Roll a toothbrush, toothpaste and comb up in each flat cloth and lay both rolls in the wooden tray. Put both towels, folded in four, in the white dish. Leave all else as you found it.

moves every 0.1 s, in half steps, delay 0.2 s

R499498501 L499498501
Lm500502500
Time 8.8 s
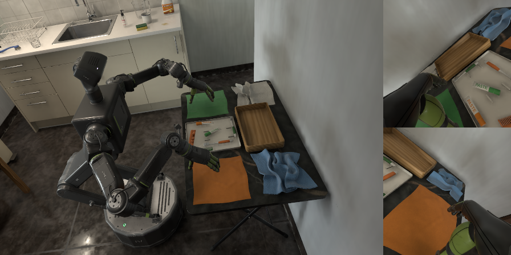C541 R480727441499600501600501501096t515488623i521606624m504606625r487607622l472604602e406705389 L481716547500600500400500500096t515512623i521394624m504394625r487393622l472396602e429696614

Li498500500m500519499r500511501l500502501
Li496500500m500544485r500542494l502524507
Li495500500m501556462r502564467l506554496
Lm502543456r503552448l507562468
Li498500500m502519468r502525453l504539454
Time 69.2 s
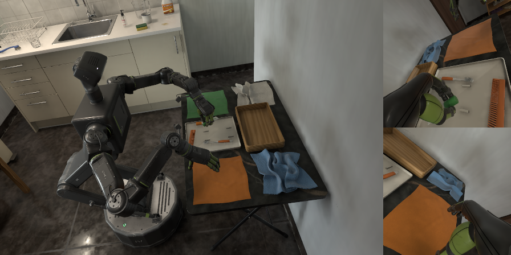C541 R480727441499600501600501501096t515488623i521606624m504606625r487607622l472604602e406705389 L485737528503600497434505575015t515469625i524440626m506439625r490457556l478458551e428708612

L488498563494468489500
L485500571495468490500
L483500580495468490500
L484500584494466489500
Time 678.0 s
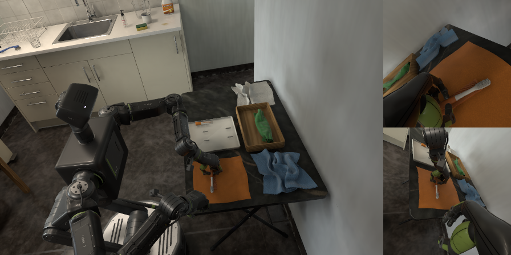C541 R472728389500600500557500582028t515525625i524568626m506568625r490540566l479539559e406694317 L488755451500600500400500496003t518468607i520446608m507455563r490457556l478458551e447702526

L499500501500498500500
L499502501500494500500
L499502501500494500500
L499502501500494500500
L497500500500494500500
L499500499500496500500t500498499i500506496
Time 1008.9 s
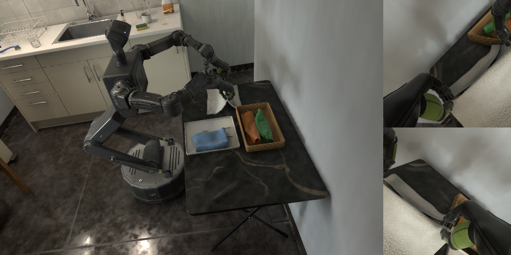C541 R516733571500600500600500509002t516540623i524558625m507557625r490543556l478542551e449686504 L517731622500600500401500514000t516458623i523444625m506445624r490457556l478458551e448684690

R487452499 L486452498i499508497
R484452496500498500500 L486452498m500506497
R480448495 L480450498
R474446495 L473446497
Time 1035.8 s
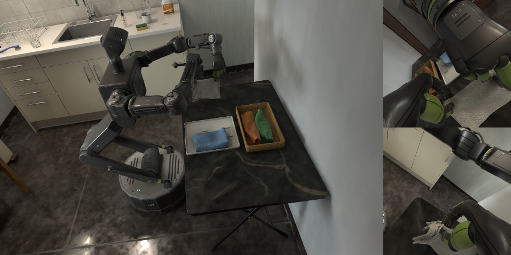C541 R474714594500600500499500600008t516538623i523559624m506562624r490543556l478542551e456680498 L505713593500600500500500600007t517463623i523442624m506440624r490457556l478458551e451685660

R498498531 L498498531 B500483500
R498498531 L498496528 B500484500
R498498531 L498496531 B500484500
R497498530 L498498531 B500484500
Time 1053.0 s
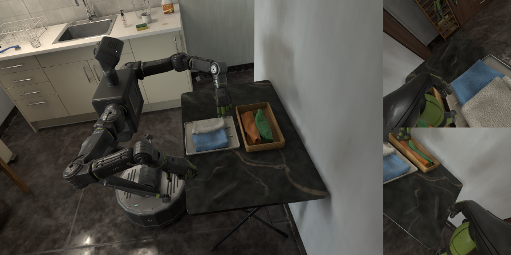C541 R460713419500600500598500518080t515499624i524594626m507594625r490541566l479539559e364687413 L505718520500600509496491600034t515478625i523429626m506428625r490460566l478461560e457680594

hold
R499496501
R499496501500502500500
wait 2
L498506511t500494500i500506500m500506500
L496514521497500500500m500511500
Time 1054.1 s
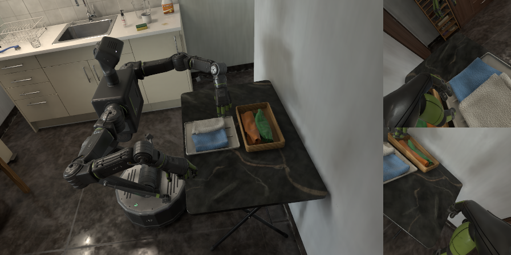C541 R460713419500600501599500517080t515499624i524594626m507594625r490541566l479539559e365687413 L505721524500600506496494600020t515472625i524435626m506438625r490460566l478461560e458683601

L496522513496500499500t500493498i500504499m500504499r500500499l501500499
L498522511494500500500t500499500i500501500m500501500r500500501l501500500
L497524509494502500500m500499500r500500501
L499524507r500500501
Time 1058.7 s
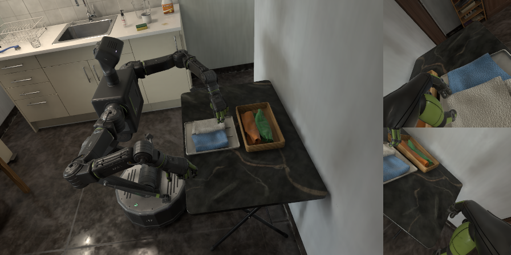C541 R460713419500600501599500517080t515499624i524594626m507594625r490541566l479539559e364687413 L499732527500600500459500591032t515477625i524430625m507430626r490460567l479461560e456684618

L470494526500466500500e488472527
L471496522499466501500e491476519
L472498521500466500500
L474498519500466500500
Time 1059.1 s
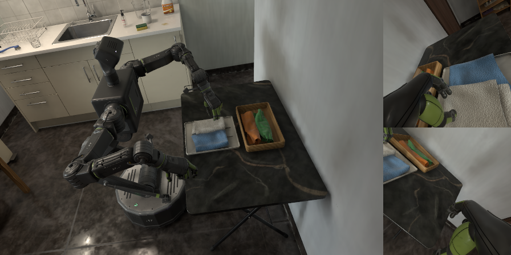C541 R460713419500600501599500517080t515499624i524594626m507594625r490541566l479539559e365687413 L493732532500600500438500578032t515477625i524430625m507430626r490460567l479461560e453677625

L475502518500466500500
L476504516500466500500
L478506515500466500500
L478510515500466500500e501490490
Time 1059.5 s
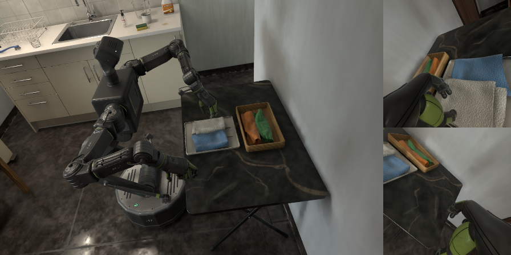C541 R460713419500600501599500517080t515499624i524594626m507594625r490541566l479539559e364687413 L487732536501600500420501560032t515477625i524430625m507430626r490460567l479461560e452674626

L476512516500466500500e501488487
L475514515500466500500
L476516513500466500500
L476518513501466501500
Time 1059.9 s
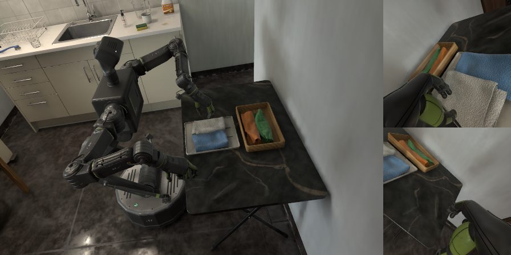C541 R460713419500600501599500517080t515499624i524594626m507594625r490541566l479539559e364687413 L482735539501600500407501537032t515477625i524430625m507430626r490460567l479461560e452673625

L476520513501466501500
L476520513500466500500
L478520512500468500500
L486512506500480500500
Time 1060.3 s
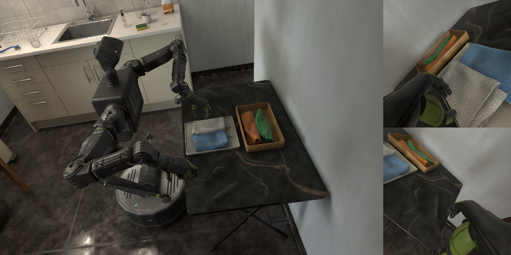C541 R460713419500600501599500517080t515499624i524594626m507594625r490541566l479539559e365687413 L477739542500600500401500512032t515477625i524430625m507430626r490460567l479461560e454674620

hold
hold
hold
hold
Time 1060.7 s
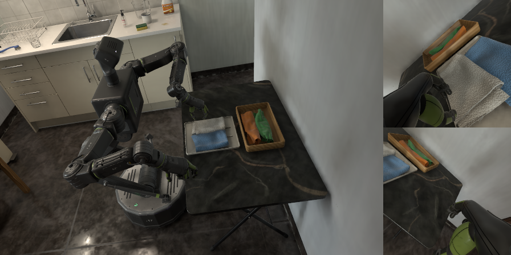C541 R460713419500600501599500517080t515499624i524594626m507594625r490541566l479539559e365687413 L475742543500600500400500500032t515477625i524430625m507430626r490460567l479461560e455675618

hold
L500500500
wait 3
L503512500
L507528501
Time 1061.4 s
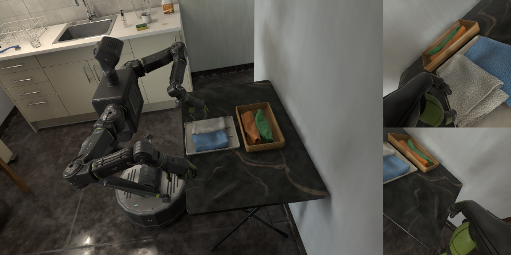C541 R460713419500600501599500517080t515499624i524594626m507594625r490541566l479539559e365687413 L475742543500600500400500500032t515477625i524430625m507430626r490460567l479461560e455676618

L506530503e504514496
L503522503e503506494
L500514503
L499510501
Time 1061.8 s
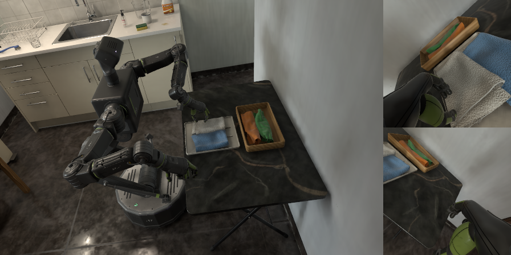C541 R460713419500600501599500517080t515499624i524594626m507594625r490541566l479539559e364687413 L476747543500600500400500500032t515477625i524430625m507430626r490460567l479461560e456678617

L499508501
L499508501
hold
L499504501m499499500
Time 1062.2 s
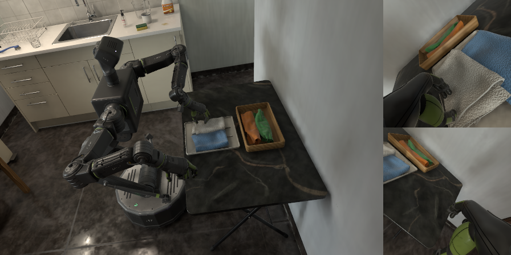C541 R460713419500600501599500517080t515499624i524594626m507594625r490541566l479539559e364687413 L476749543501600500400501500032t515477624i524430625m507430626r490460567l479461560e456679617

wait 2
L499504499m500499500
L498504496
L500504494
L498502493t500501500i501500501
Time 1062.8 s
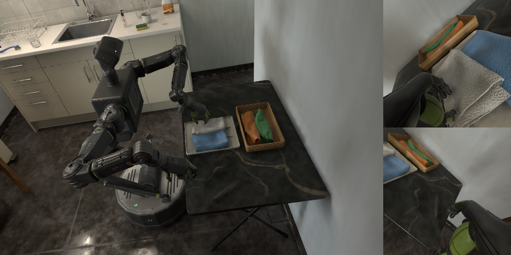C541 R460713419500600501599500517080t515499624i524594626m507594625r490541566l479539559e364687413 L476750542501600500400501500031t515476624i523430625m506430625r490460567l479461560e456680616

L500502492
L500504492t501501500
L498504493i501499500
L498504493m500498500
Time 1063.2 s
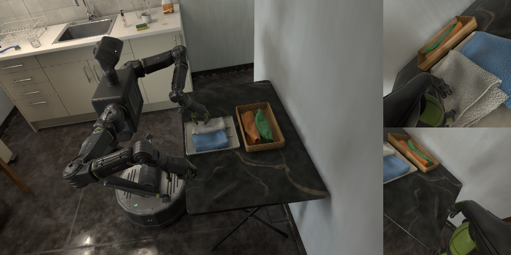C541 R460713419500600501599500517080t515499624i524594626m507594625r490541566l479539559e364687413 L477750541501600500400501500031t514477624i524431626m506430625r490460567l479461560e456680615

hold
Li500498500
hold
Lm501499501
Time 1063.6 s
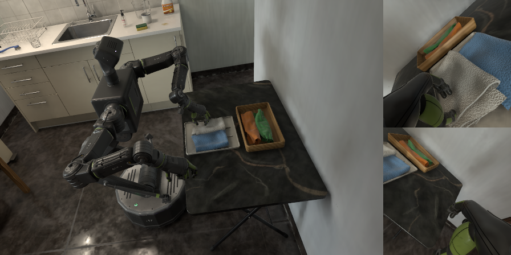C541 R460713419500600501599500517080t515499624i524594626m507594625r490541566l479539559e364687413 L477750540501600500400501500032t515476624i524430625m507429625r490460567l479461560e457680614

Lt502501500
L500504503
L500504506t501496500i500503500m500504500
L502504507i500502500m499502500r500500499
L502504507t501489498i499504499m499505498r500500497l500500497
Lt501484496i499507498m499507497
L500504506i499507499m500507498r500500497
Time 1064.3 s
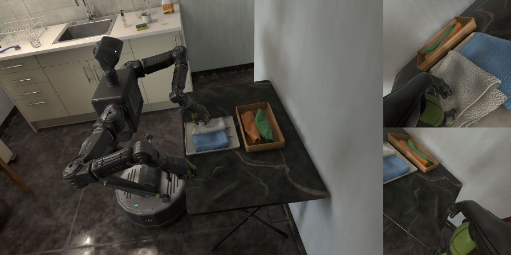C541 R460713419500600501599500517080t515499624i524594626m507594625r490541566l479539559e364687413 L477750540501600500400501500026t516473624i524432625m506432625r490460566l479461559e456680614

Lr500500497l501500498
L500504503t500494498i500505499m500504499r500500497l501499498
L500504503t500495499i500505499m500504499r500500497l501499498
L500504503t500495499r500500497l500500498
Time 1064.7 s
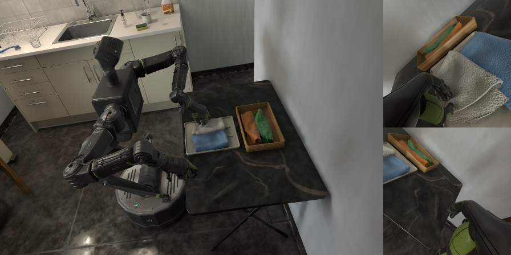C541 R460713419500600501599500517080t515499624i524594626m507594625r490541566l479539559e364687413 L477750540501600500400501500010t517462621i523437624m506438623r490460562l479460556e456680615

L500502503t500495499i499505499m500503500l500500498
L500502503t500494499i499505499m500503500r500499497l500500498
Li499505499l500499498
L503504503t500494498i500506499m500503499
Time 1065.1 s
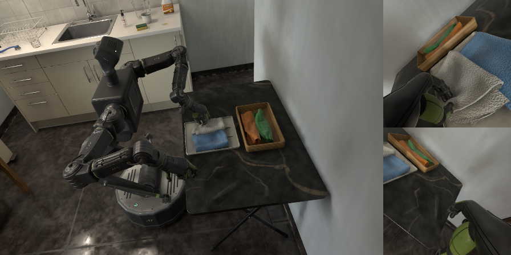C541 R460713419500600501599500517080t515499624i524594626m507594625r490541566l479539559e364687413 L478750540501600500400501500007t516461622i523438624m506440623r490460559l479460553e456680615

Lt500493498i500506499m500504499r499499499l500499499
Li500506499l500499499
Lr499499499
Lt500492497i499506498m500503499r500499499
hold
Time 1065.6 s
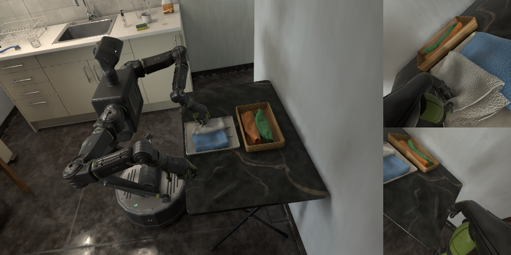C541 R460713419500600501599500517080t515499624i524594626m507594625r490541566l479539559e364687413 L478750540501600500400501500004t516460622i523440625m506442623r490458556l478458551e456680615

Li499506498m499504499r500498499
L499500501
L499494501
L499492501i499506498m500503499
L500490503t501492498
L500488503
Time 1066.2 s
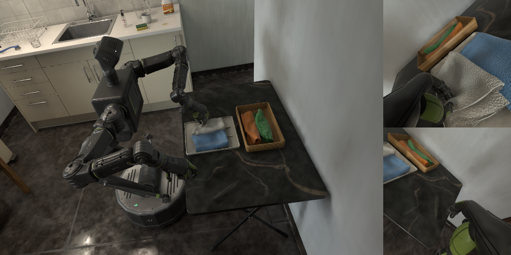C541 R460713419500600501599500517080t515499624i524594626m507594625r490541566l479539559e364687413 L478749540500600500400500500003t516460622i523441624m506443623r490457556l478458551e456680615

L499486501t501491498
L497484500i499506498m500504498
L499484499t500491497
L499484499i499507498m500505498
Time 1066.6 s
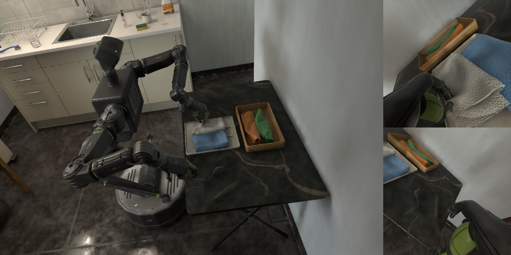C541 R460713419500600501599500517080t515499624i524594626m507594625r490541566l479539559e364687413 L478747540500600500400500500002t516459622i523441624m506443624r490457556l478458551e456678615

L497484497
Le498486496
L499496501t500490496
Li499507498
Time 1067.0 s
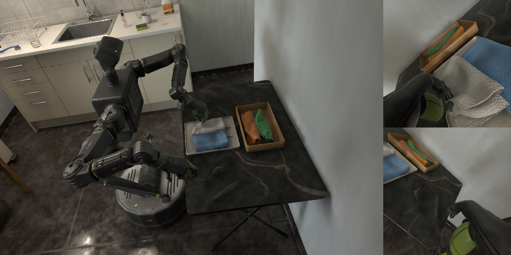C541 R460713419500600501599500517080t515499624i524594626m507594625r490541566l479539559e364687413 L477744540500600500400500500002t516459623i523442625m506443624r490457556l478458551e456676615

hold
hold
L498500496
L498500487
L498500484m500505498
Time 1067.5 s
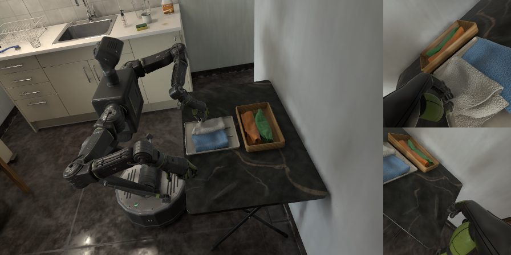C541 R460713419500600501599500517080t515499624i524594626m507594625r490541566l479539559e365687413 L477743540500600500400500500002t516459623i523442625m506443624r490457556l478458551e456676614

L497500486
L495502490
L497502492i499507498
L498502496
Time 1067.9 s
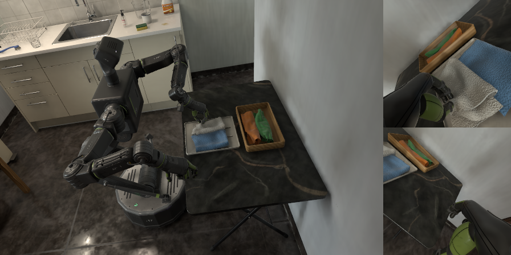C541 R460713419500600501599500517080t515499624i524594626m507594625r490541566l479539559e365687413 L477744536500600500400500500002t516459623i523442625m506443624r490457556l478458551e456677611

L500502497
L500506500
L499510501m499505498
L497512503
